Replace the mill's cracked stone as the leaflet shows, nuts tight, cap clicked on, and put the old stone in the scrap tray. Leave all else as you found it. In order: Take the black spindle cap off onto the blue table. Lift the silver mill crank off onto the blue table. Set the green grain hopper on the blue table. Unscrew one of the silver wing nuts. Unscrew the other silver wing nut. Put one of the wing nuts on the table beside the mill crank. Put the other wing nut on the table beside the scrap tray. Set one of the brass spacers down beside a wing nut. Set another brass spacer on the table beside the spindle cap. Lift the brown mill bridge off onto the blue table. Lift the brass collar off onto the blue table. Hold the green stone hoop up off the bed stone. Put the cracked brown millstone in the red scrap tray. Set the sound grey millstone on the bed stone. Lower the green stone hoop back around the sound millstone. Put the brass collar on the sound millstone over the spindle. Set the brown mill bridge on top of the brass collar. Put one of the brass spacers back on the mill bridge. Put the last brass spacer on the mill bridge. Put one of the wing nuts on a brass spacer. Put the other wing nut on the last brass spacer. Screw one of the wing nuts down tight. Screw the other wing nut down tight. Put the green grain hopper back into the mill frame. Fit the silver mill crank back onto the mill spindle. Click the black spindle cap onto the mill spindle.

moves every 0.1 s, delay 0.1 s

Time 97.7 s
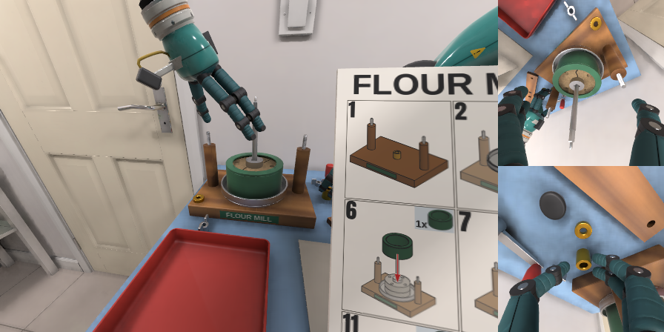C524 R552550338471593522438499422033t500474645i512524646m488525647e612450284 L495517331537588529437501577126t500583640i512417642m488417642e418450265 E486524

R500472500500490501500 L527531514502498499500
R500470501501485501500t500495500i500505500m500504499 L517530509502498499500
R500469500501483502500t500487500i500512500m500513500 L508525505
R499468499501482502500t500480500i500520500m500521500 L503517502501499499500
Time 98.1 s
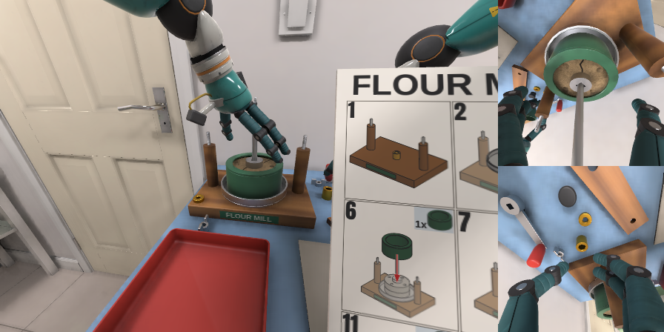C524 R552537338466593517454499411042t500470645i512529647m488529646e616448279 L503530336537587531435501576126t500583640i512417642m488417642e427458270 E486524

R499468498500481502500t500475500i500525500m500526500 L500511501
R499469498500481502500t500476500i500528500m500528500 L500506500
R500469497501481502500t500472500i500526500m500528500 L500503500
R500469496501482502500i500519500m500519500
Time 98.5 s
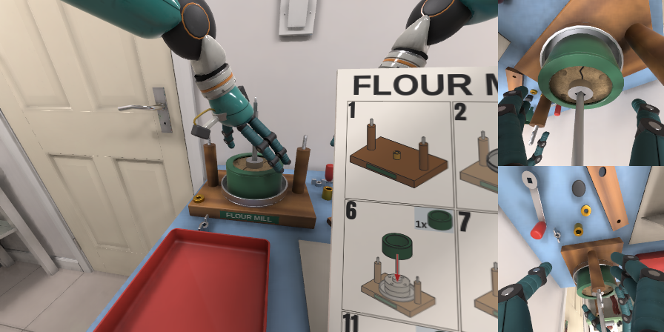C524 R551524336460591507481499402104t500439646i512560647m488561648e619446276 L504533336538587532435500576126t500583640i512417642m488417642e427459270 E486524

R498469494500482502500t500489500i500511499m500510499
R498470493500481502500t500496499
R497471489500481502500
R497474485499482502500
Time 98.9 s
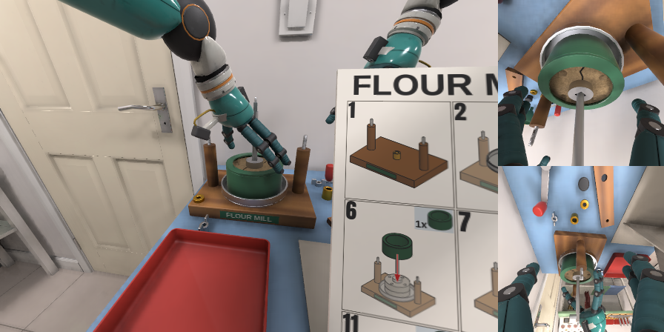C524 R550510332457590496508500400126t500428646i512571647m488571647e619445275 L503533336538587532435500576126t500583640i512417642m488417642e427459270 E486524

R495482479499482502500
R494491474499482502500e501496497
R494501472499482502500e501498498
R494508474499483502500
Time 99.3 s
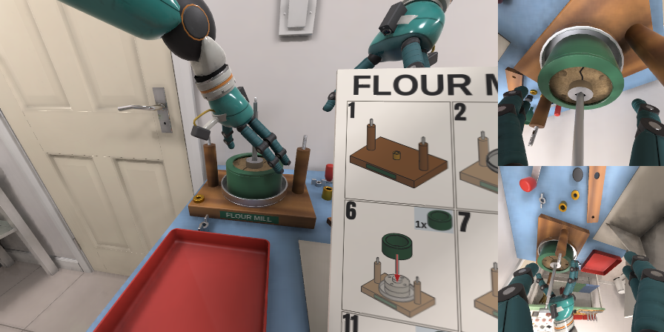C524 R548506322457589483535499406126t500427645i512571647m488571647e620443274 L503533336538587532435500576126t500583640i512417642m488417642e427459270 E486524

R496511478499485502500
R497509484499489502500
R498507490499493501500
R498505494499496500500
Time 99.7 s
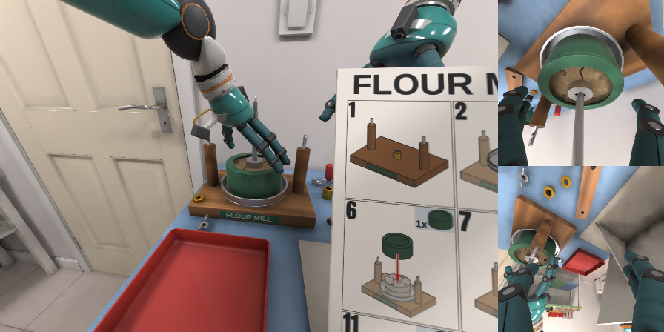C524 R547510314458587475550499414126t500427645i512571647m488571647e620445274 L503533336538587532435500576126t500583640i512417642m488417642e427459270 E486524

R499502497500498500500
R500501499500499500500
R500500500
hold
L500501500
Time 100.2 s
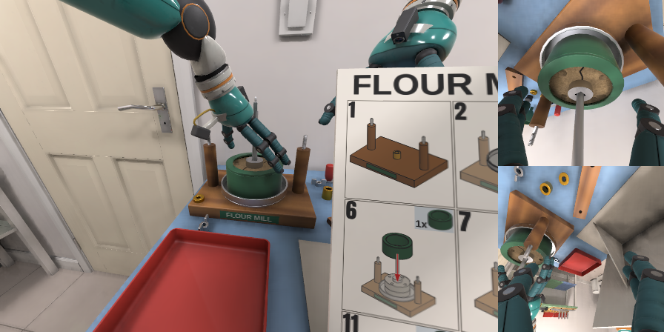C524 R547510313459587474552499415126t500427645i512571647m488571647e620445274 L503533336538587532434500576126t500583640i512417642m488417642e427459270 E486524

L500506500
L500512500501500500500
L500515500
L500515499t500496503i500507504m500507504
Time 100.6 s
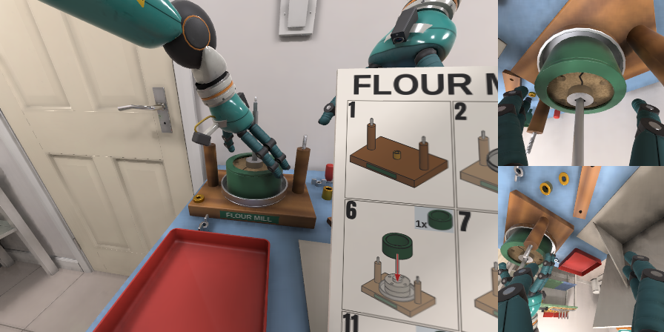C524 R547510313459587474552499415126t500427645i512571647m488571647e620445274 L503537336538587533435500576126t500583640i512417642m488417642e428462271 E486524

L500511500i500508504
L500507500t500495503i500508504m500507504
Lt500496502i500507502m500507502
Lt500497502i500501500m500507501
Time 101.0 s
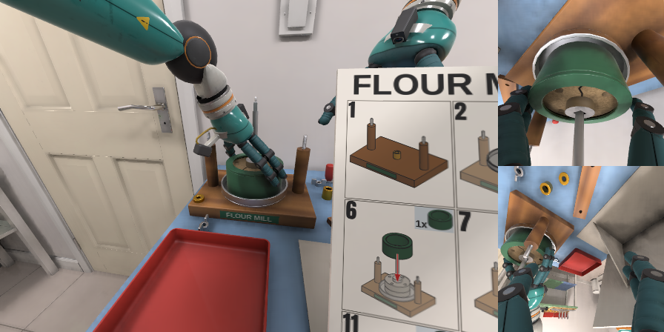C524 R547510313459587474552499415126t500427645i512571647m488571647e620445274 L503540336538587533435500576126t500578644i512425646m488425646e428463271 E486524

L500501500t500497502m500501501
Lt500501500i500501501m500501501
Lt500486505i500513504m500512504
Lt500471507i500526506m500526506
Lt500459507i500533505m500535505
Lt500461506
Lt500460506i500533504m500535504
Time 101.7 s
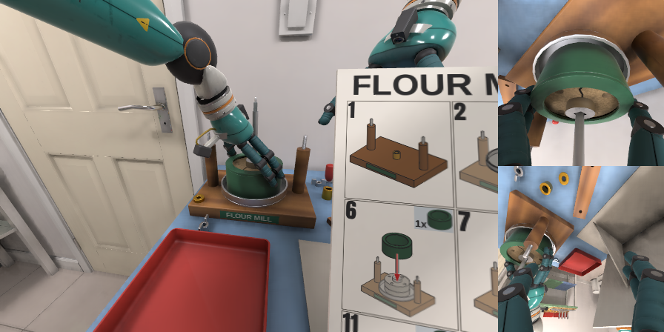C524 R547510313459587474552499415126t500427645i512571647m488571647e620445275 L503540336537587533434500575126t500573646i512431647m488430647e428463271 E486524

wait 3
L501498500
L501495500
L500486501
L500478501
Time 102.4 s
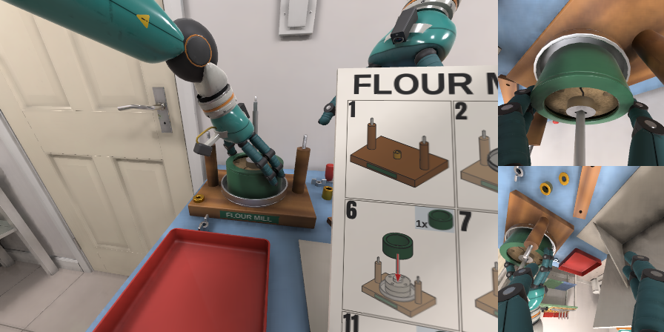C524 R547510313459587474552499415126t500427645i512571647m488571647e620445274 L503538335537587533434500576126t500573646i512431647m488430647e428462271 E486524

L500471500
L500469499
L500468500
L500468500
